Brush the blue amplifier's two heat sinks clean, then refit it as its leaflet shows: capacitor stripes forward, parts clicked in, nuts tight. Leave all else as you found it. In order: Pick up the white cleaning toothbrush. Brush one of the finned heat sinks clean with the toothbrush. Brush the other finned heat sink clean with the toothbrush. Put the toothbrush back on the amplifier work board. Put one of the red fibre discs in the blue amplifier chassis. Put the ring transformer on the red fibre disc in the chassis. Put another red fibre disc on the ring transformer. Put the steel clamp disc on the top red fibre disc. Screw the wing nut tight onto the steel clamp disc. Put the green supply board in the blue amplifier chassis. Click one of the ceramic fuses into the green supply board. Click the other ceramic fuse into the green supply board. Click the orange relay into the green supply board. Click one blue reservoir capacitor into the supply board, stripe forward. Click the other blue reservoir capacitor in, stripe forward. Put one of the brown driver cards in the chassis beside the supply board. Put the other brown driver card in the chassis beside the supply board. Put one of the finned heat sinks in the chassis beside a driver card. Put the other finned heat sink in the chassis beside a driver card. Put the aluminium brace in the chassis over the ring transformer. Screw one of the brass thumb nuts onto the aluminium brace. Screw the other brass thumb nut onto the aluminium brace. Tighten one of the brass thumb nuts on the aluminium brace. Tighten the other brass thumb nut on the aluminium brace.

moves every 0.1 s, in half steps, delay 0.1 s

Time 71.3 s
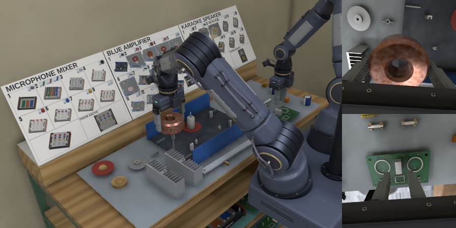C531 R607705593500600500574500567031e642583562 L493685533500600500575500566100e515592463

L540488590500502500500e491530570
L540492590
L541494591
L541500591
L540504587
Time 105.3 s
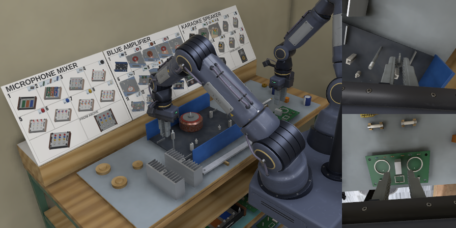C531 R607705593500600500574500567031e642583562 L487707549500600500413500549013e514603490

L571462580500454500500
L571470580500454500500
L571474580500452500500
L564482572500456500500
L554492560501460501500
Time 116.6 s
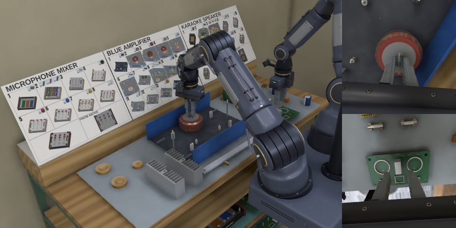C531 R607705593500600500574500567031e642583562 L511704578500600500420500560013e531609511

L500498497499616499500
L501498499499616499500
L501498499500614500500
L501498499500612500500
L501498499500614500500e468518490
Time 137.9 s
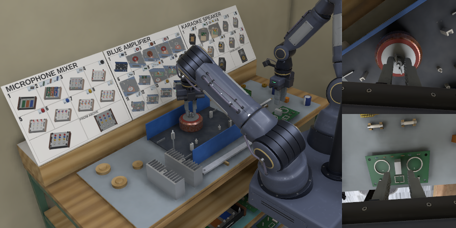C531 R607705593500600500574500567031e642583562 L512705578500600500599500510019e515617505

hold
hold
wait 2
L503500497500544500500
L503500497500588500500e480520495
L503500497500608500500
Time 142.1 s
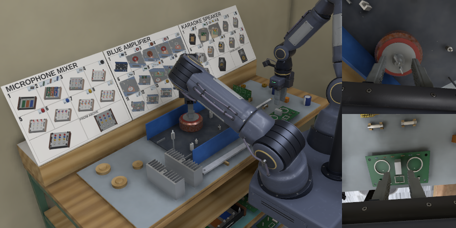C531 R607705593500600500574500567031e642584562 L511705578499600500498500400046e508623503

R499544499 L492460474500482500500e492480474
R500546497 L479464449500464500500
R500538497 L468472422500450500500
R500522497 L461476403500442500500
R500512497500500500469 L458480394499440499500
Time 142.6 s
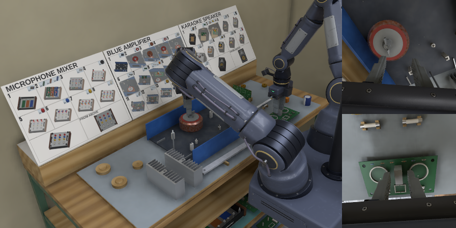C531 R606716593500600500574500567031e635588569 L507695568499600501522501402046e506615492

L458482392500440497500
L455484389499440499500
L456486387499442499500
L456486390500442500500
L456488390500442500500
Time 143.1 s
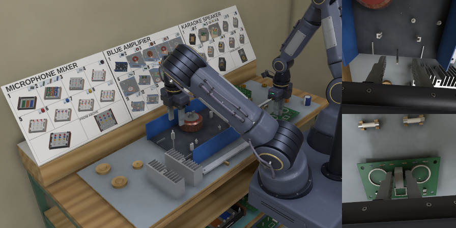C531 R606718593500600500574500567015e634589570 L496690540500600500570500428046e507601468

L455488389500442500500
L455488389499442499500
L456488390499442499500e529476438
L458490389500438500500
L458492394500440500500
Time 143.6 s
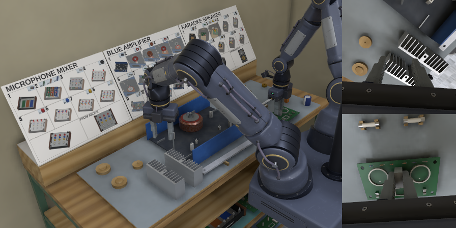C531 R606718593500600500574500567013e634589570 L485688514500600500595500469046e515592449

L461492403499442499500
L466492418499448499500
L477494442499460501500
L488496465499474501500
L496498483
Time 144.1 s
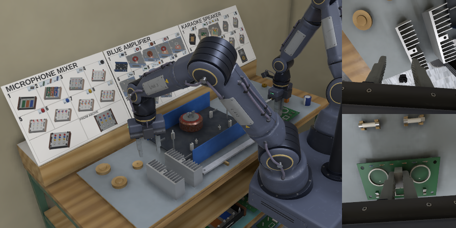C531 R606718593500600500574500567013e634589570 L475686489501600501598499520046e522588440

hold
L501498499500500500500
hold
R503498500
R503486500
R500472497500498500500
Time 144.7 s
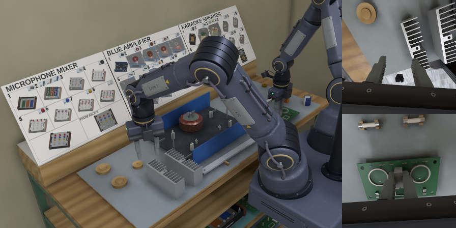C531 R606718593500600500574500567013e634589570 L473686486500600500596500528046e523587440

R491452492501484501500
R482440487500466500500
R466438478500444500500
R450442468500426500500 L501500499
R440452462500416500500
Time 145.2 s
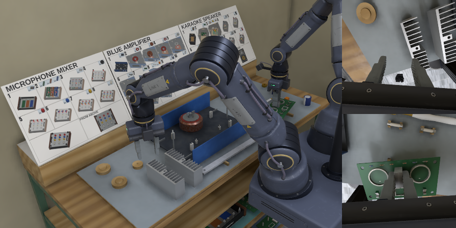C531 R601704589500600500551500586013e641584563 L474686486500600500596500528046e523587440

R434462459500414500500
R431470457500414500500
R431476457500414500500
R431480457500416500500
R430484455500416500500
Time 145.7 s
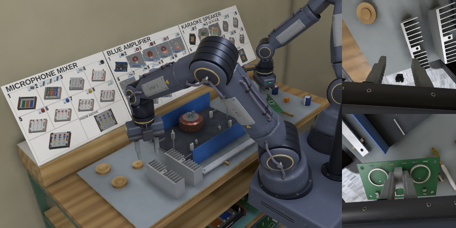C531 R583696578500600500474500596013e639583561 L473686486500600500596500528046e523587440

R430486455500416500500
R430490455500416500500
R428492454499414501500
R430494455499414501500
R430496455500414500500
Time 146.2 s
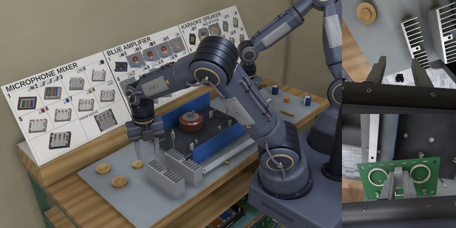C531 R565693568500600500418500557013e628587565 L473686486500600500596500528046e523587440

R430500455500414500500
R431502457500414500500
R433504458500412503500
R437508459500412503500
R444512463500416500500
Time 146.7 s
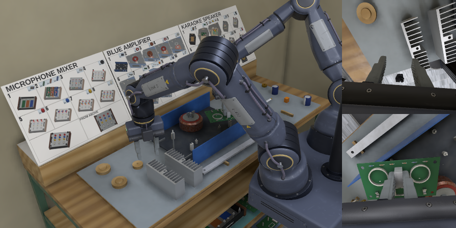C531 R545694555500600500404500472013e613595569 L473686486500600500596500528046e523587440

R458518472500432500500
R474528481500452500500
R488548492500476503500
R499562499
R504556501500500500500
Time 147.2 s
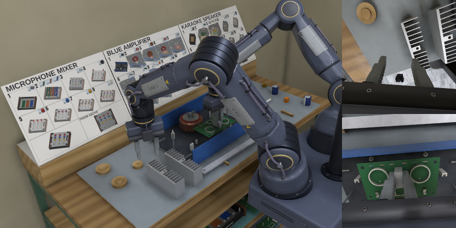C531 R536703550500600500426500433013e601604572 L473686486500600500596500528046e523587440

R504538501
R503518500
hold
R503498500
hold
hold
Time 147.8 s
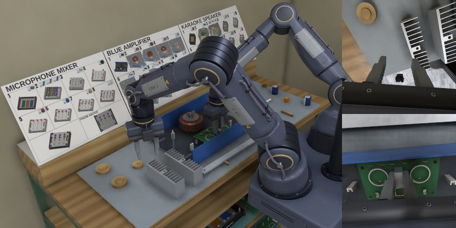C531 R536710550500600500426500433013e597607572 L473686486500600500596500528046e523587440

hold
hold
R504498501
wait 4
R500502500
R500506500
R503510500
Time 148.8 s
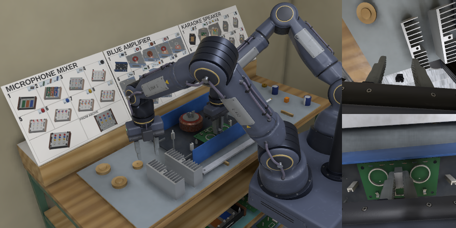C531 R536710550500600500426500433013e597608573 L473686486500600500596500528046e523587440

R503510500
R503510500
R503510500
R503510500
R503508500
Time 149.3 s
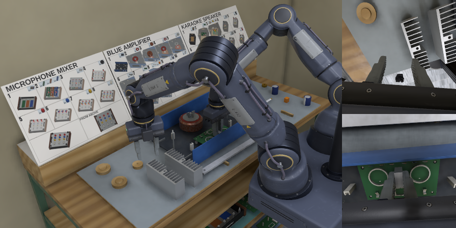C531 R536713550500600500426500433013e596609573 L473686486500600500596500528046e523587440

R503508500
hold
R503502500
R503498500
hold
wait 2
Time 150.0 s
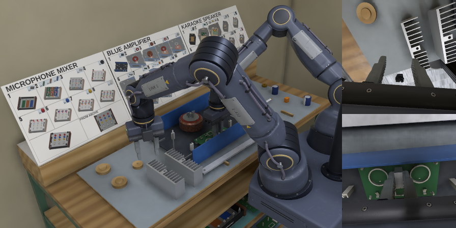C531 R536715550500600500426500433013e595610573 L473686486500600500596500528046e523587440

hold
hold
R503498500500500500515
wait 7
R503486500
R503472500
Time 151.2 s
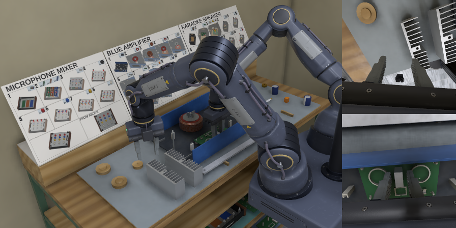C531 R536715550500600500426500433028e595610573 L473686486500600500596500528046e523587440

R504462504499510501500
R512462511500522500518
R524468524500548500500
R534480534500570500500
R543486545500586500500
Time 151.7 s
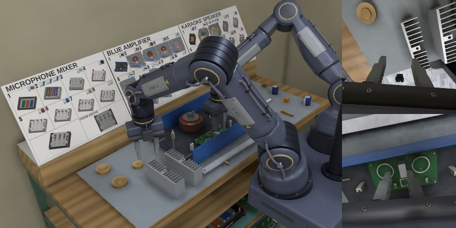C531 R538707552500600500418500442028e601604572 L473686486500600500596500528046e523587440

R552488553500594500500
R555492555500596500500
R555496555500592500500
R557498559500594500500
R557498559500592500500
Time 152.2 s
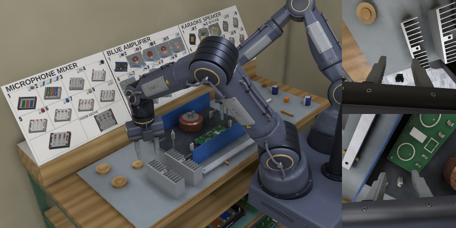C531 R551704566500600500404500527046e612596571 L473686486500600500596500528046e523587440

R557498557500592500500
R557500557500592500500
R555502558500590500500
R557504559500592500500
R554506557500592500500
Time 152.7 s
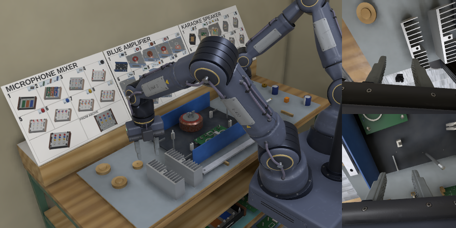C531 R564704580500600500450500587046e621591569 L473686486500600500596500528046e523587440

R552508555500592500500
R554510554500594500500
R551510551500592500500
R545512546501584499500
R534516537501574499500
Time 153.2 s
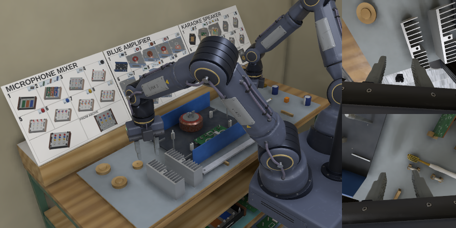C531 R579707597499600500541500591046e624590569 L473686486500600500596500528046e523587440

R522516523500552500500
R513514512500530500500
R509508505500512500500
hold
hold
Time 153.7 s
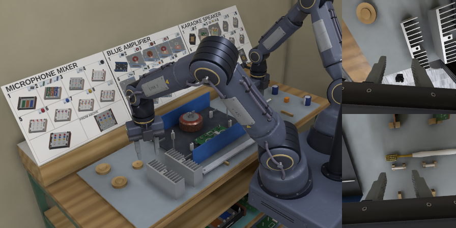C531 R584711603500600500574500567046e623592570 L473686486500600500596500528046e523587440

hold
hold
R501500499
R500500497
hold
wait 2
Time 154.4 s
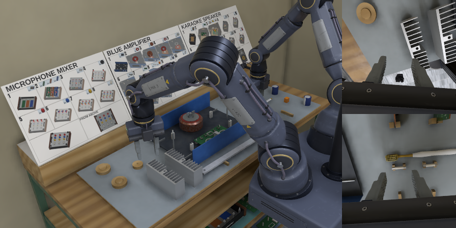C531 R584711602500600500574500567046e623592570 L473686486500600500596500528046e523587440

R501512499
R501526499
R501540499
R501544499
R503534500
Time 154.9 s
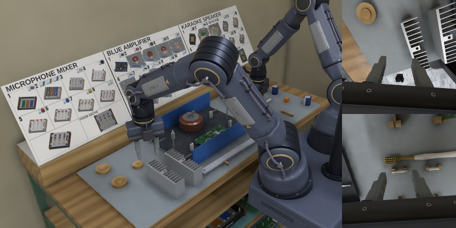C531 R584717602500600500574500567046e620594572 L473686486500600500596500528046e523587440

R501518501
hold
R501500499
R501498499500500500460
R501498499500500500460
R501500499500500500460
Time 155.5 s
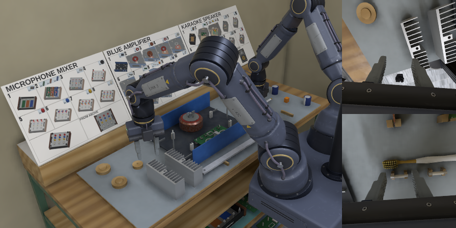C531 R584721602500600500574500567046e618597575 L473686486500600500596500528046e523587440

hold
R503498500500500500460
R501498499501500501490
R501498499501500501490
R501500499500500500490
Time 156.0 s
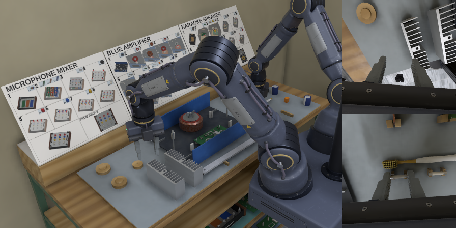C531 R584721602500600500574500567031e618597574 L473686486500600500596500528046e523587440

hold
hold
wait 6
R501484499
R497472494
R478464480
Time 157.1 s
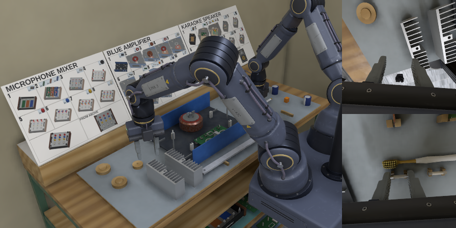C531 R584720602500600500574500567031e618596574 L473686486500600500596500528046e523587440

R456466463
R430468440
R408472422
R398478413
R395484410
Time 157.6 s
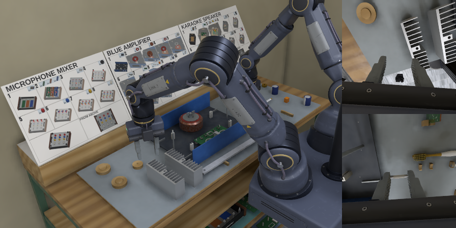C531 R570712591500600500574500567031e612592565 L473686486500600500596500528046e523587440

R395488410
R395490410
R394492412
R398498416
R407504421
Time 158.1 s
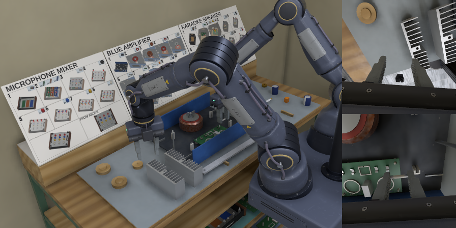C531 R541709567500600500574499567031e595595553 L473686486500600500596500528046e523587440

R420510430
R445514453
R469516472
R488510489
hold
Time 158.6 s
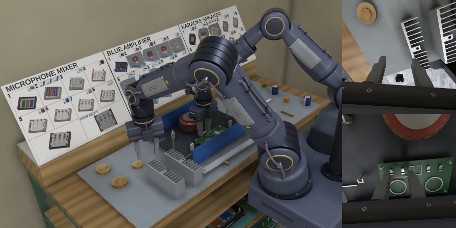C531 R523712551500600500574499567031e582602544 L473686486500600500596500528046e523587440

hold
hold
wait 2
R504498501
hold
R504498501
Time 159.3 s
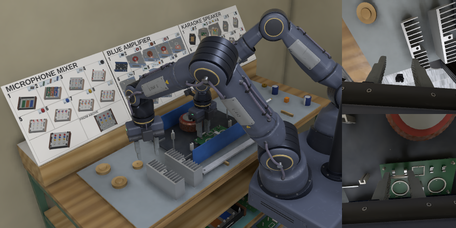C531 R522712551500600500574500567031e582603544 L473686486500600500596500528046e523587440

hold
hold
R503502500
R501506501
R501512501
R503514500
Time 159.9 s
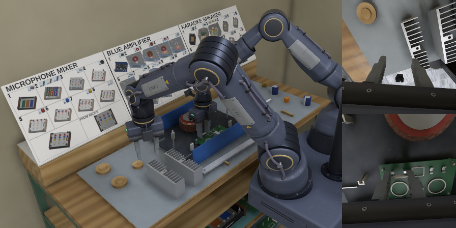C531 R522713551500600500574500567031e582603544 L473686486500600500596500528046e523587440

R503514500
R504514501
R504514501
R504516501
R503514500
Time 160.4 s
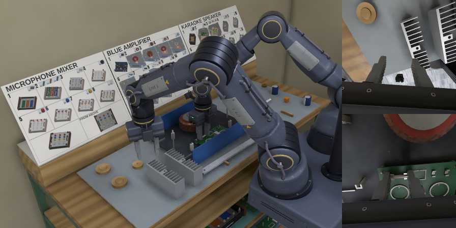C531 R522716552500600500574500567031e580605544 L473686486500600500596500528046e523587440

hold
hold
R503506500
R504500501499500501510
R504498501499500501505
hold
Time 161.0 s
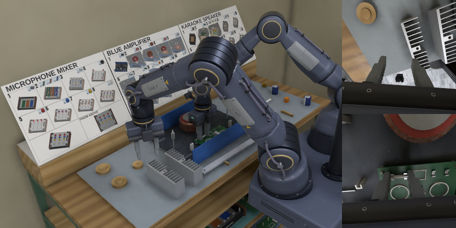C531 R522716552500600500574500567031e580605544 L473686486500600500596500528046e522587440

hold
hold
hold
hold
hold
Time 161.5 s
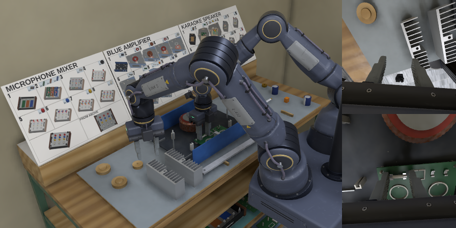C531 R522716552500600500574500567036e581604544 L473686486500600500596500528046e523587440

hold
R501486499
R504474501
R518466510
R535468527500500500510
R560474549
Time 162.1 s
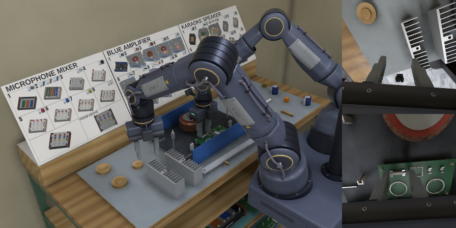C531 R523712552500600500574500567036e583602545 L473686486500600500596500528046e523587440

R581480565500498500500
R593484576
R599488581
R602492581
R602494581
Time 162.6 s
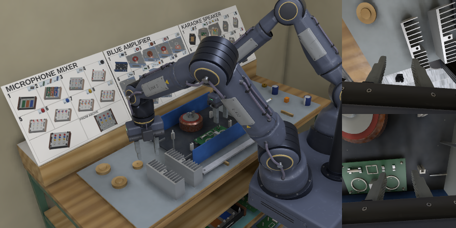C531 R544707570500600500574500568046e598593554 L473686486500600500596500528046e523587440

R600496580
R599496581
R602498581500498500500
R600502580
R599506579
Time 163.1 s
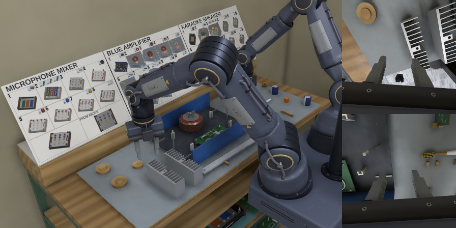C531 R570706592499600500573501568046e616589564 L473686486500600500596500528046e523587440

R596508579501500499500
R589510572
R574514561
R550516540
R529516521
